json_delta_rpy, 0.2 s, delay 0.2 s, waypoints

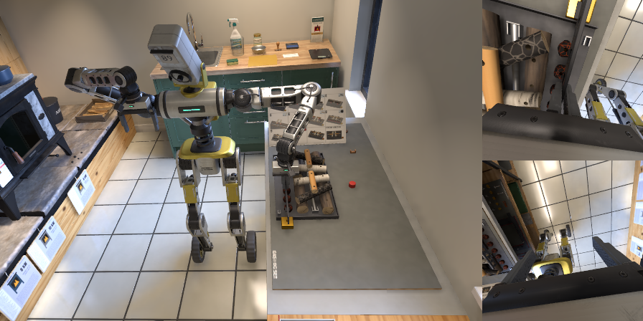R 302 -157 432, 0 0 -100, 0 -100 0, 110. L 289 396 100, 0 0 -100, 0 -100 0, 6. Base. Camera 1347 344 1037, -80 -10 -60, -6 99 -9

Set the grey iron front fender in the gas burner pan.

{"right": {"position": {"x": 1.0, "y": -0.4, "z": -0.4}, "rotation": {"roll": 0.0, "pitch": 0.1, "yaw": 0.0}}, "left": {"position": {"x": 0.8, "y": -0.2, "z": 1.5}, "rotation": {"roll": 0.0, "pitch": 0.1, "yaw": 0.5}, "grip": 0.00}, "base": {"forward": -50.4, "left": 0.0, "turn_left": -0.1}}
